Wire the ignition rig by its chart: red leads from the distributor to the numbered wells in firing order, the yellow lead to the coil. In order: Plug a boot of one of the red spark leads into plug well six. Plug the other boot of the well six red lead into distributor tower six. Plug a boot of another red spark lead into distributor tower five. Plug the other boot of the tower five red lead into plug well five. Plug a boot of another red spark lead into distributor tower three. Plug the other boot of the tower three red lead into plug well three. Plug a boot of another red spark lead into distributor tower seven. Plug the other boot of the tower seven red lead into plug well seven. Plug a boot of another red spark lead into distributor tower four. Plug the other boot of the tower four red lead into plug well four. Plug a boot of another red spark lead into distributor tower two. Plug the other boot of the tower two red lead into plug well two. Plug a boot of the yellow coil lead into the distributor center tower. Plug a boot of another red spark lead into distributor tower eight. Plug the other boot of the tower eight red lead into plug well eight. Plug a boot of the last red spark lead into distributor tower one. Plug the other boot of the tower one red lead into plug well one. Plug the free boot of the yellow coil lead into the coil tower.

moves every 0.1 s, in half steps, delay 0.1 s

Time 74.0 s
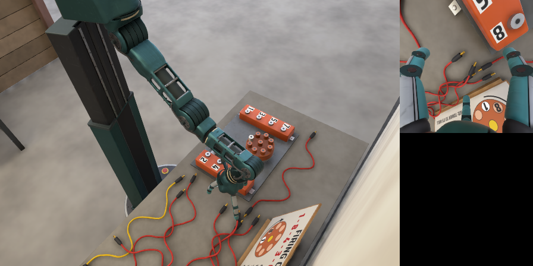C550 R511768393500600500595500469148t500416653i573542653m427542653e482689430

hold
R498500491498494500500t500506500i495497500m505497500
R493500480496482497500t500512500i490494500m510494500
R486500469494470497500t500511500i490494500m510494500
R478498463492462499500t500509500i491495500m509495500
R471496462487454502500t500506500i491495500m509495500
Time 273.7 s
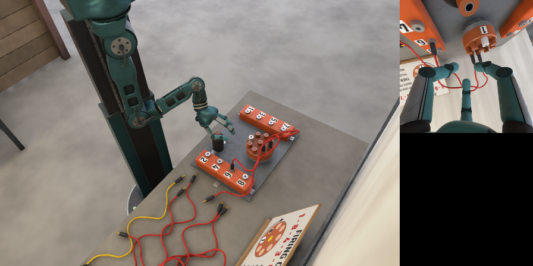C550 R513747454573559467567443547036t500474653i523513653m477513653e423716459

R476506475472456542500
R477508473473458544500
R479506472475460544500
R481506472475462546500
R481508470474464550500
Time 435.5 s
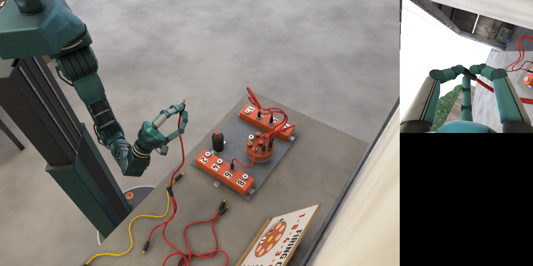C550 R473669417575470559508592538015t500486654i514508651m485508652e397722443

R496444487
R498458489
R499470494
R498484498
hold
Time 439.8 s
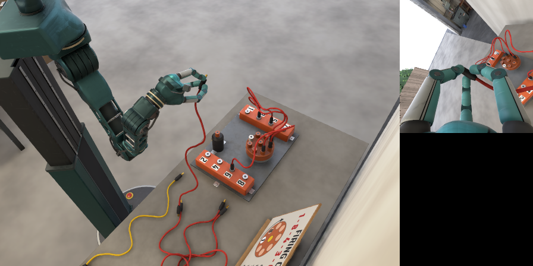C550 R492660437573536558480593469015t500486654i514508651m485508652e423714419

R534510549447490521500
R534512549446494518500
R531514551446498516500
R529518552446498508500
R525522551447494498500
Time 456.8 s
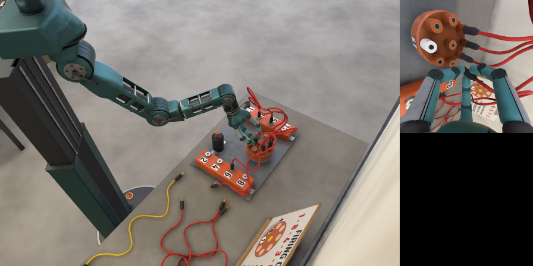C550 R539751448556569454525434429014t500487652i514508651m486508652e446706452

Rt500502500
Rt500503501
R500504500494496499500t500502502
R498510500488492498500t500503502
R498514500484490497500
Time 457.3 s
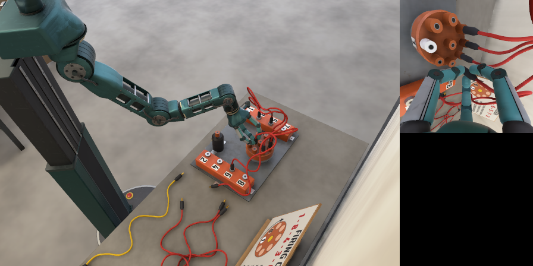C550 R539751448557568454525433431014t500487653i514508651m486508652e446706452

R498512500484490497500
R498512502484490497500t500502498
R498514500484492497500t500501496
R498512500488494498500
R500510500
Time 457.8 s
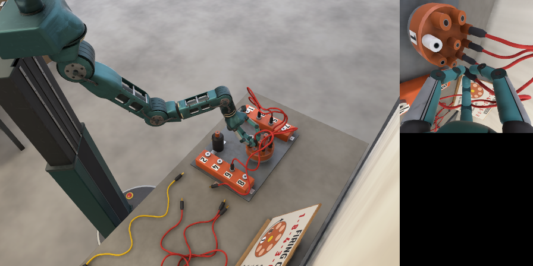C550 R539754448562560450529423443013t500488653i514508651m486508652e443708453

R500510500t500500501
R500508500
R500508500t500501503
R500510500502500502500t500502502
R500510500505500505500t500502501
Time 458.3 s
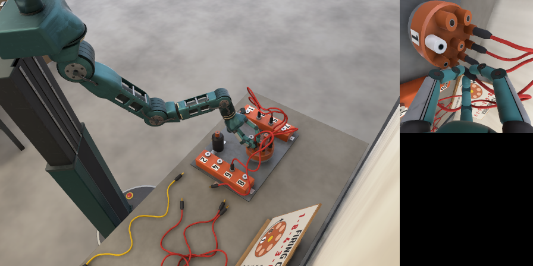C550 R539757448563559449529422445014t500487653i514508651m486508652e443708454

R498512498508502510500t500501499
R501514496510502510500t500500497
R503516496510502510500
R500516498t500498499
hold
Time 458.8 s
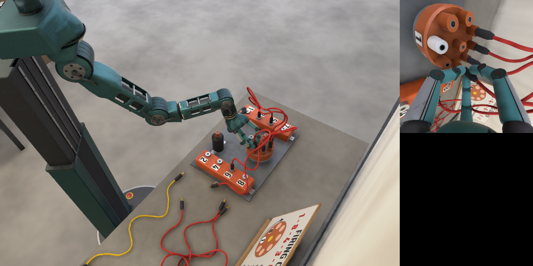C550 R539758448559565453532427440012t500489652i513508651m486508652e446707453

Rt500499501
hold
hold
R502506500
R500500500
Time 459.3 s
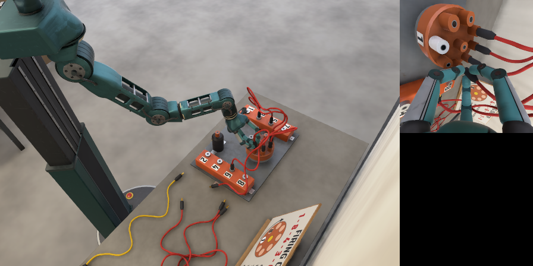C550 R539758448559566453533427439013t500487653i513508651m486508652e446706453

R502490500
R502482500
R502478500
R498480500
R498486500
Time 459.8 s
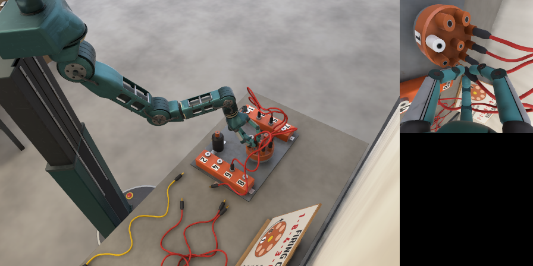C550 R539755448558567453534428439013t500487653i514508651m486508652e446706452

R500492500
hold
hold
R500500500
hold
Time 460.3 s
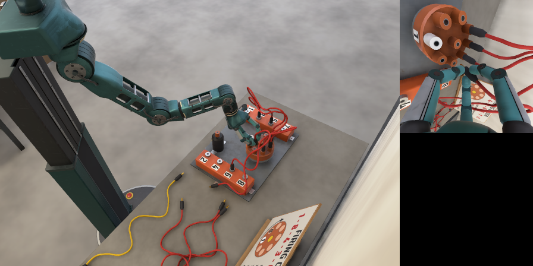C550 R539753448558567453533428439013t500487653i514508651m486508652e446706452

hold
hold
hold
hold
hold
hold
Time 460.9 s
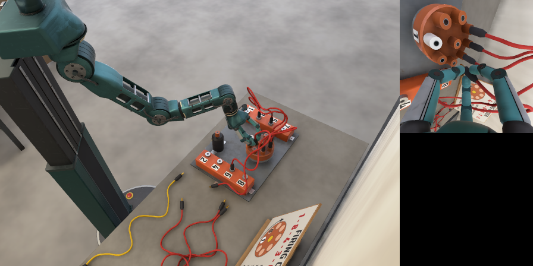C550 R539753448558567453533428439013t500487653i514508651m486508652e446706452

hold
hold
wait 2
R498502500497496506500
R498504500494490511500
R498506498493488513500
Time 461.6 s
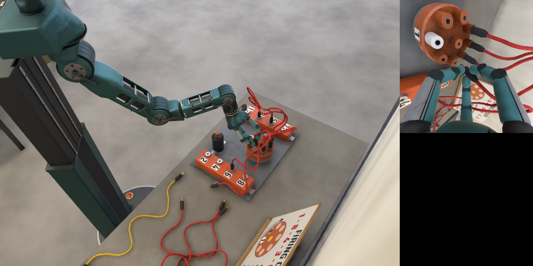C550 R539753448558567454536428441013t500487653i514508651m486508652e447706453

R498508498493488513500
R498508498492488513500
R498506500492488511500
R498506500
R500508500
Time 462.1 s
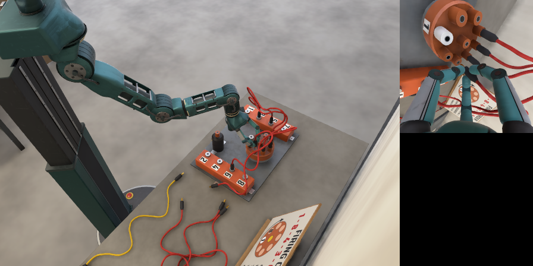C550 R538755448555570455550429450013t500487653i514508651m486508652e450703453

R500510500500500502500
R500508500
R500510500
R500510500
R500510500
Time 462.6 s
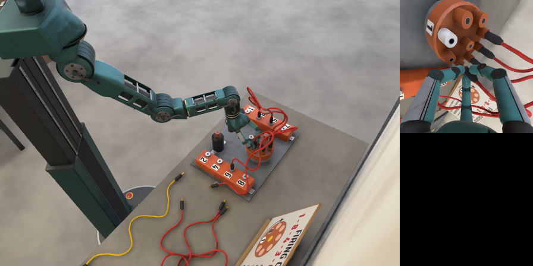C550 R538758448555571455551430450013t500487653i514508651m487508652e451703453

R500510500
R500512500
R500512500
hold
hold
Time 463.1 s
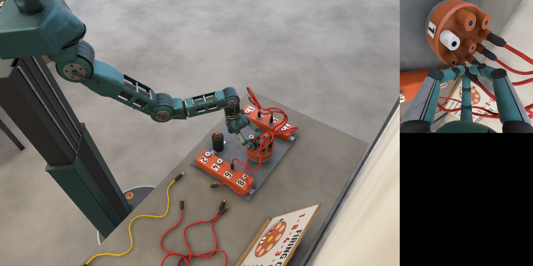C550 R538759448555571455550429450013t500488653i514508651m487508652e451703453

hold
R498504500
hold
hold
hold
Ri493496496m508496496
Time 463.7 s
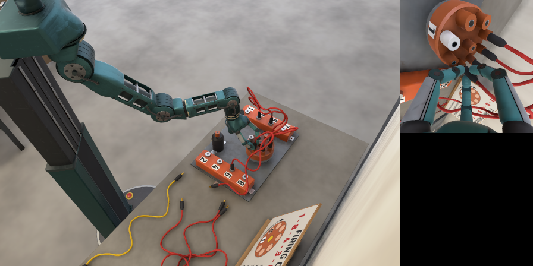C550 R538759448555571455550429450013t500488653i514508651m487508652e451703453

Ri497499499m503498499
R500498498500498502500i501500500m499500500
R500490498498496502500t500498500m499501500
R502484498498496502500t500497500i501501500m498501500
R502480498495496503500t500497500i502501500m498501500
R502480498495496503500t500496500i504502500m497502500
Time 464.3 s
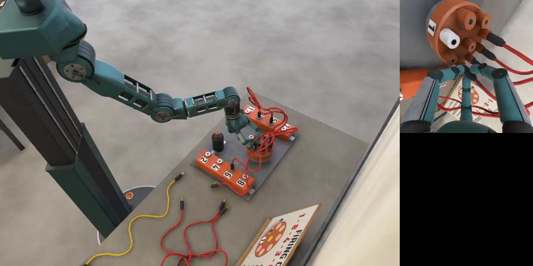C550 R538758447555571456552430452017t500486653i515509651m485509652e451703453

R502484498497496504500i503502500m497502499
R500490500t500495500i501501500m499501500
Ri500500501
R500500500
hold
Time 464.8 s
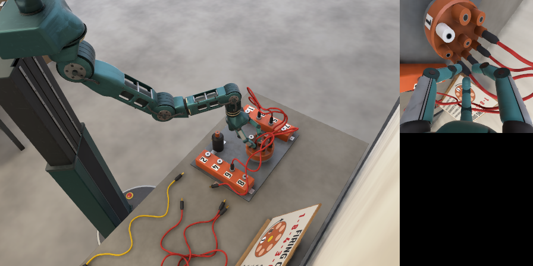C550 R539754447555571456555430455025t500480653i518511652m482511652e452702453

Ri491495500m509495500
Ri481489489m519489489
Ri481489489m519489489
Ri482490488m518489488
Ri482490488m518490488
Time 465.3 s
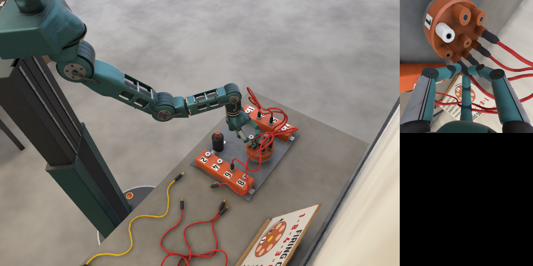C550 R539755447554571456555430455015t500479653i511506650m489506650e452702453

hold
hold
hold
hold
hold
R500506500
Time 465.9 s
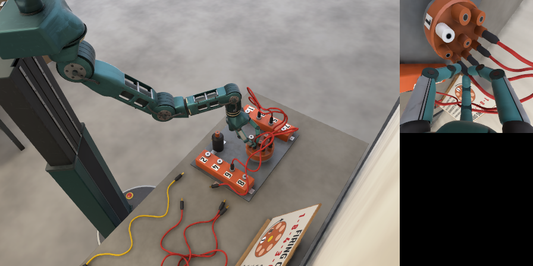C550 R539755447554571456555430455014t500479653i511506650m489506650e452702453

R502512498
R503518496
R503524496
R500528498
R498534498
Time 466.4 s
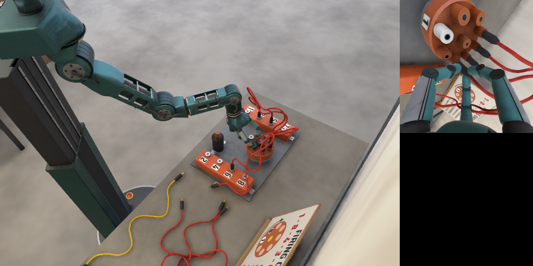C550 R540755447555570455554429455014t500479653i511506649m489506650e453701453

R498534498499498504500
R498530498
R496520499
R498504500
R496500501
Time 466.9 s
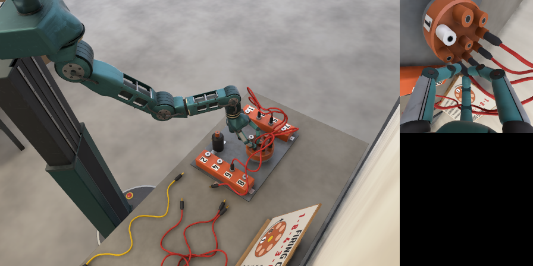C550 R539757447556570455554428456014t500479653i511506649m489506649e452701453

R496496501
hold
hold
Rt500499500i503502501m497502501
Rt500498500i512507504m488507504
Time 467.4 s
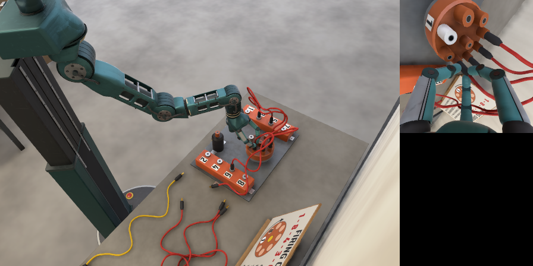C550 R539756447555571456555429456014t500479653i511506650m489506650e452702453

Ri514508504m486508504
Ri510506503m490506503
Ri502501500m498501500
Ri498499499m502499499
Rm503498499
hold
Ri499499500
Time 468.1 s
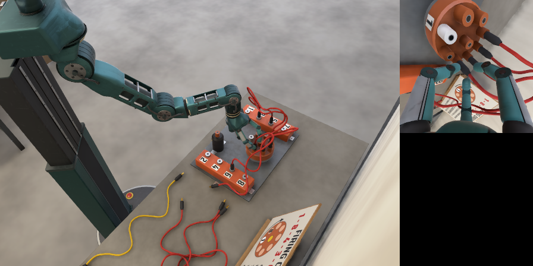C550 R539756447555571456555429456031t500477653i521512653m479512653e452702453

R496498501
R478488510
R456478518
R429466521
R410464514
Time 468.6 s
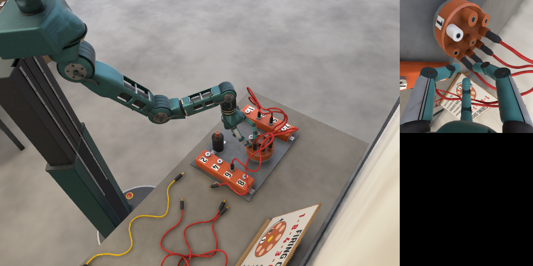C550 R533753450555571456555430456030t500477653i520512653m480512653e448705454

R400480477496490499500
R402500439492478499500
R402510414490472498500
R405512409488472500500
R405510409487472502500
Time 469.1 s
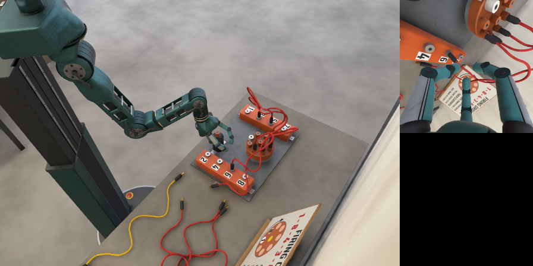C550 R507750438563568462561427468030t500477653i520512653m480512653e423718448

R404506413487474504500
R402504414487476506500
R402502416488476510500
R402500416488478512500
R399500418487478514500
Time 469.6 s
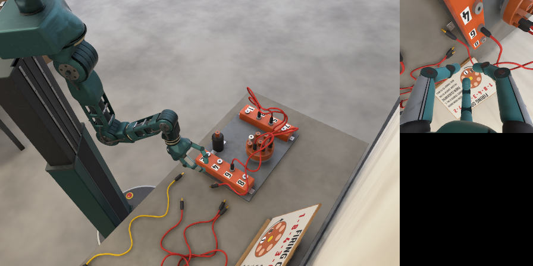C550 R482751416567568472569428492030t500477653i520512653m480512653e397722444

R399502422488480518500
R398502424488480520500
R398502424490482522500
R396502426491482525500
R396504428495482528500
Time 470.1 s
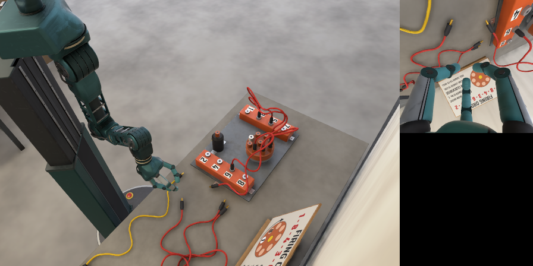C550 R455751396560577478580441512030t500477653i520512653m480512653e388722451

R395504429496484532500
R395506431500486535500
R393506431502486535500
R393508433506486536500
R392506435511488537500
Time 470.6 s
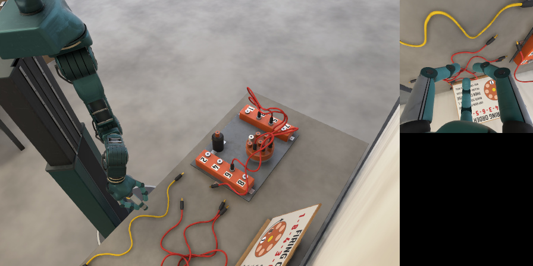C550 R426753379540591486590464526030t500477653i520512653m480512653e395722448

R392504435515488537500
R396500438518488536500
R405498443518490532500
R415494454519492528500
R433492465516494523500
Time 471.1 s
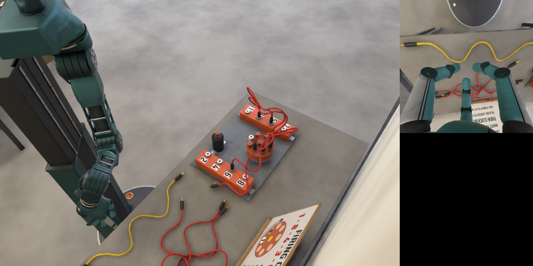C550 R398754365513599504594487532030t500477653i520512653m480512653e399721430

R452492475513494517500
R474496485506496509500
R491498494
hold
hold
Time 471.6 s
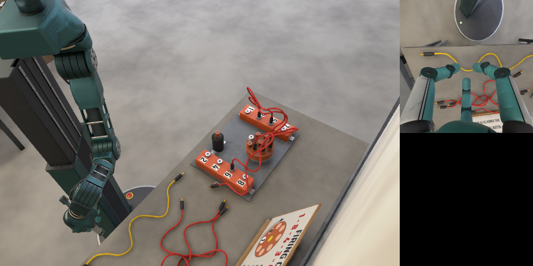C550 R389753360503599512594493535030t500477653i520512653m480512653e399719420

hold
B500500505
B500500514
B500500526
B500500537
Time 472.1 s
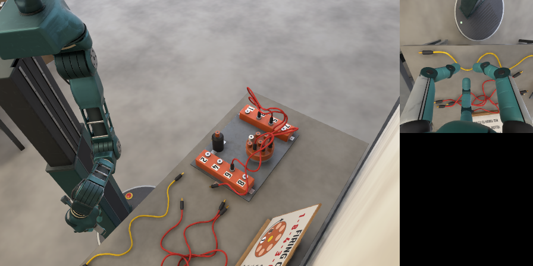C550 R391753361502599512593493537030t500477653i520512653m480512653e399719421

B500500547
R502500500 B500500555
B500500563
B500500570
B500500575
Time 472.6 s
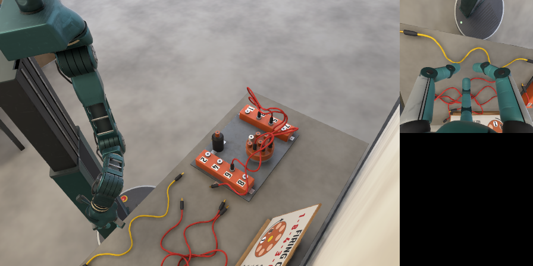C550 R407753365500599512584493554030t500477653i520512653m480512653e403719425

B500500578
B500500581
B500500582
B500500582
B500500580
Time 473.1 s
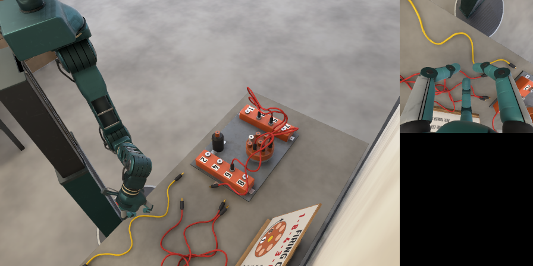C550 R428753377496599511565494576030t500477653i520512653m480512653e407719433

B500500578
B500500573
B500500567
B500500559
B500500551
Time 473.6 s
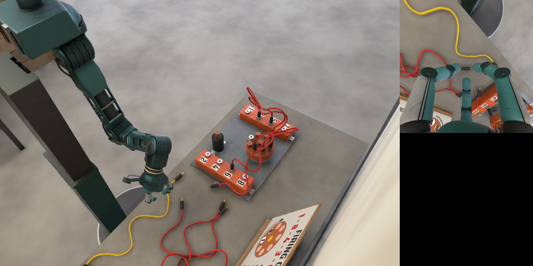C550 R444753393494599510542494590030t500477653i520512653m480512653e408719442

B500500542
B500500532
B500500521
B500500510
R498500498 B503500499
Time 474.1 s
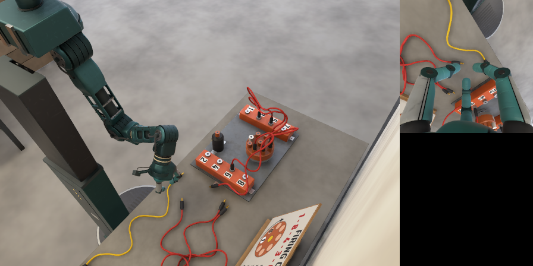C550 R449753402492599509531494595030t500477653i520512653m480512653e408719446

B511500488
B522500477
B532499467
B541498457
B549498449
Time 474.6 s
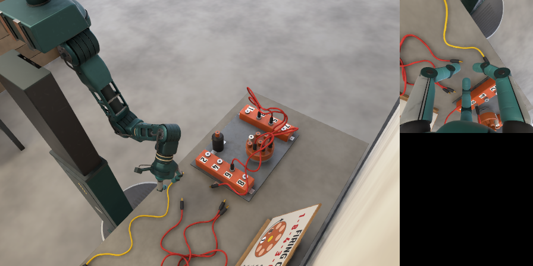C550 R452752404493599510537493592030t500477653i520512653m480512653e413719451

B557497443
B562496436
R500500498 B567496432
B569496431
B570495429
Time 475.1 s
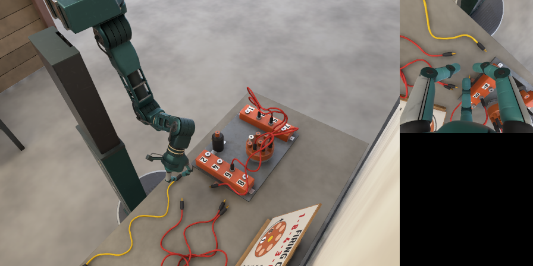C550 R462752412496599511557493582030t500477653i520512653m480512653e433719466

B569495428
B568495432
B564496437
B558497443
B551497449
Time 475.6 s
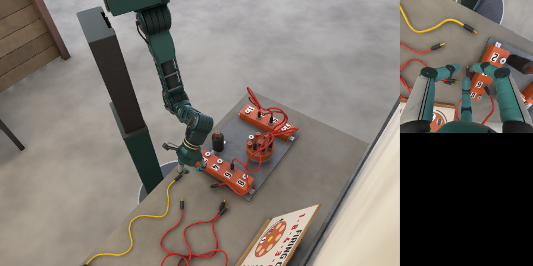C550 R476752418498599512576494565030t500477653i520512653m480512653e462719477

R498500500 B544498455
B535498465
B524499476
B514499487
R496500499
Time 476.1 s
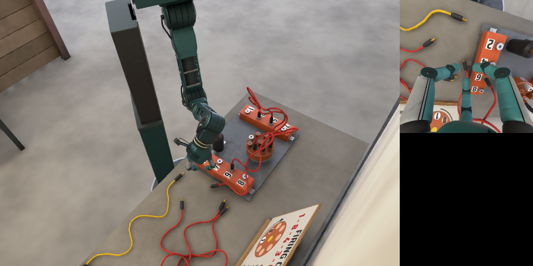C550 R484753420500599512584494554030t500477653i520512653m480512653e479719481

hold
hold
hold
hold
hold
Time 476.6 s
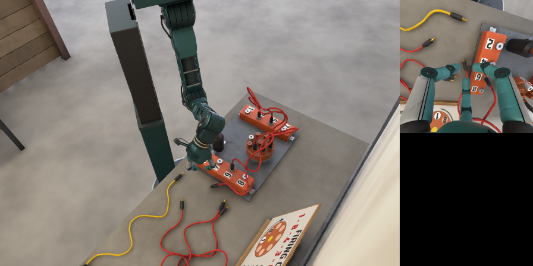C550 R484753420500599512584493554030t500477653i520512653m480512653e481719481

R512518488507508503500t500498500i502501500m498501500 B500500500
R521536473515514507500
R531550463519520510500t500498500
R538556458520522512500
R537558464520522514500
